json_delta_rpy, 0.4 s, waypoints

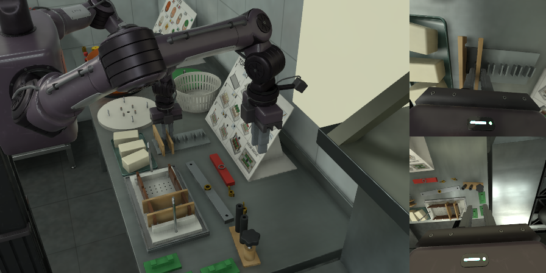R 526 -340 392, 0 1 -100, -1 -100 -1, 24. L 456 254 49, 0 0 -100, 100 -2 0, 14. Base. Camera 124 -1076 1008, 28 77 -58, 94 -35 -2

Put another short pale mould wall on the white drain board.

{"right": {"position": {"x": -0.1, "y": 0.1, "z": 0.0}}, "left": {"position": {"x": -0.2, "y": 0.0, "z": 4.2}, "rotation": {"roll": 0.0, "pitch": -0.1, "yaw": 0.0}, "grip": 0.00}}
